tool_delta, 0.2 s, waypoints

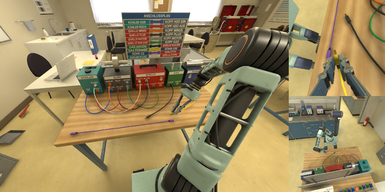R 203 493 412, -50 83 -27, -48 0 88, 14. Base. Head -9 41. Camera 547, 0 66 75, 100 0 0

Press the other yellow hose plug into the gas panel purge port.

R505509472492501511486 E501500
